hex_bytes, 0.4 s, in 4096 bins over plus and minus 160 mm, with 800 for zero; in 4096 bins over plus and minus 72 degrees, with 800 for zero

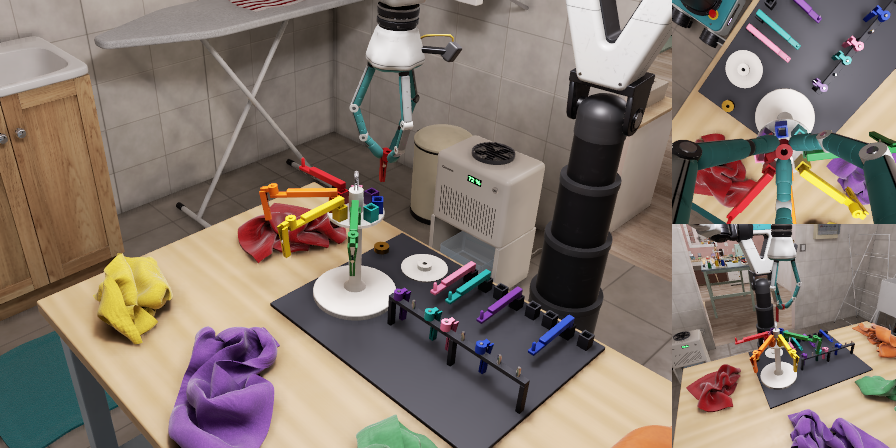R 82 507 1002, -2 100 1, -64 -1 -77, 12, tips 0 -12 199, 10 6 199, -11 6 198. Base. Camera 803, 0 54 84, 100 0 0

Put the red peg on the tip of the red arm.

2CE74B7807FB7F2654FFF800800800800800800800800800800800800
